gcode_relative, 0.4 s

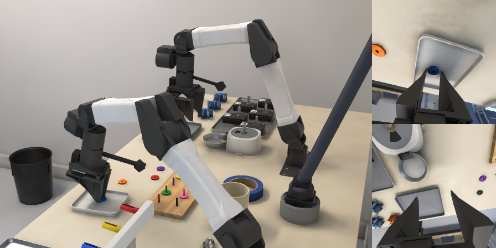R 398 -296 122, 4 2 -100, 2 100 2, 75. L 516 125 17, 21 4 -98, -18 98 0, 32. Camera -148 1164 712, 34 -86 -37, -93 -37 -1

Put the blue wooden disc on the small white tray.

T2 G91 G1 X-2.7 Y1.0 Z4.5 A0.2 B0.4 C0.0 S32.0
